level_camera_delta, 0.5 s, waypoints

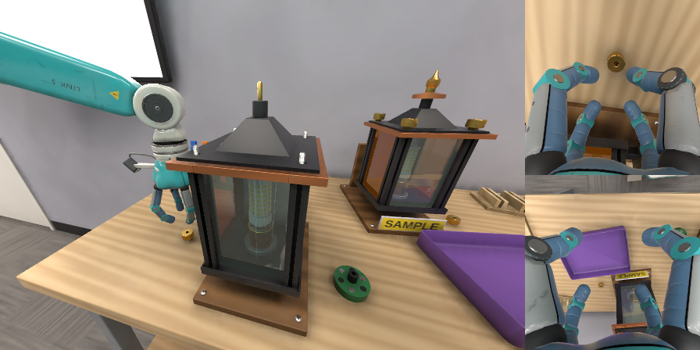R 357 -26 44, 1 100 1, -50 0 86, 78, tips 0 -46 123, 45 0 123, 0 46 123, -46 0 123. L -169 230 313, -1 100 0, -66 -1 75, 41, tips 0 27 123, 27 0 123, 0 -27 123, -27 0 123. Base. Head 10 24. Camera 1070, 0 41 91, 100 0 0

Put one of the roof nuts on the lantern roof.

R500500500500500500499t500501500i500500500m500501500r500500500 L494533502500492500501t500499501i500500500m500500500r500500500 B500500500 E500500
